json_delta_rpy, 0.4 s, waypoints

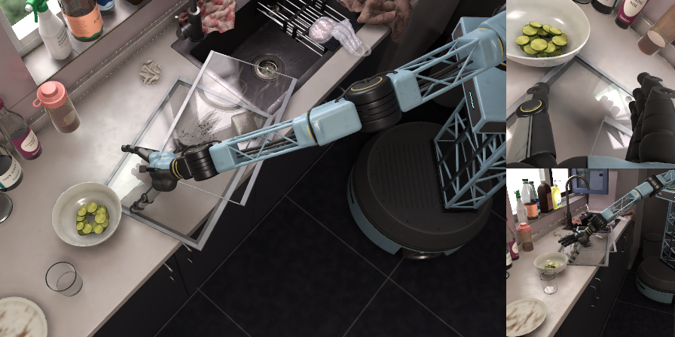R 1126 300 869, 77 -11 -63, 7 -97 25, 152, tips 0 -89 178, 30 90 178, 0 90 178, -30 90 178. Camera 825 953 2289, -3 -44 -90, -100 0 3

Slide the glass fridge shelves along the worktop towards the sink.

{"arm": {"position": {"x": -48.0, "y": 49.1, "z": -5.7}, "rotation": {"roll": 0.2, "pitch": 2.2, "yaw": 2.5}, "thumb": {"thumb_x": 0.0, "thumb_y": -10.2, "thumb_z": -5.7}, "index": {"index_x": 0.0, "index_y": -0.1, "index_z": 0.1}, "middle": {"middle_x": 0.0, "middle_y": -0.1, "middle_z": 0.0}, "ring": {"ring_x": 0.0, "ring_y": -0.1, "ring_z": 0.0}}}
